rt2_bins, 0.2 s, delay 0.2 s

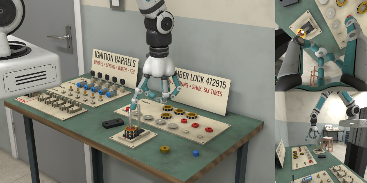R 527 -43 134, 0 0 -100, 23 -97 0, 29, tips 0 -23 132, 93 -30 143, 13 18 132, -13 18 132, -93 -30 143. Base. Camera -225 -894 593, 58 74 -35, 78 -62 -1

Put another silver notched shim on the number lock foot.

0 110 144 129 128 128 139 231 128 128 128 128 128 128 128 128 128 128 128 128 128 128 128 128 128 128
